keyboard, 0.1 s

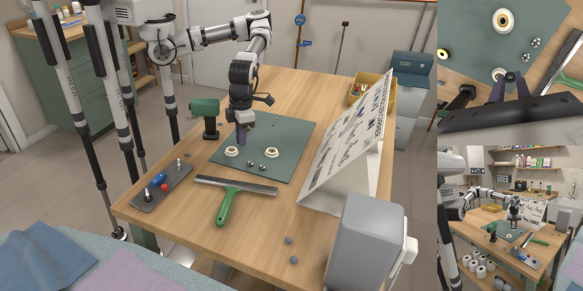R 53 545 794, 0 100 0, 26 0 -97, 23. Base. Camera 628, -2 58 81, 100 3 0

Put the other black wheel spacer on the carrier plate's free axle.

> a24 s6 x23
